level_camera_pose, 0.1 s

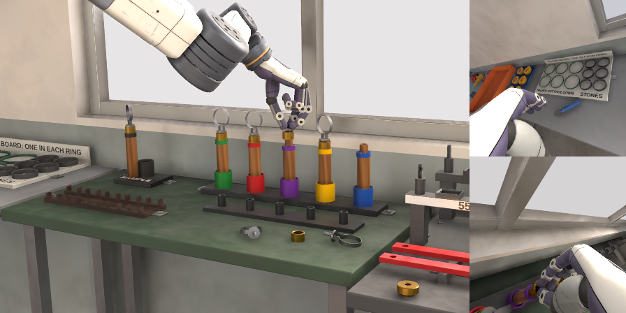R 96 258 1462, 0 100 0, 99 0 14, 0, tips 16 40 123, 23 53 125, 6 57 124, -10 40 65, -21 39 59. L -619 72 1462, 0 100 0, 23 0 -97, 96, tips 15 12 123, 21 -106 124, 4 -106 125, -13 -107 122, -28 -104 102. Base. Camera 1220, -1 22 98, 100 3 0
R524565615500600500599500514000t500500500i500500500m500500500r500500500l500500500 L345518615500600500523500403096t500500500i500500500m500500500r500500500l500500500 B500500500

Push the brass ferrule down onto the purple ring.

Rt500512495i499495498m499494498r500500498l500500499
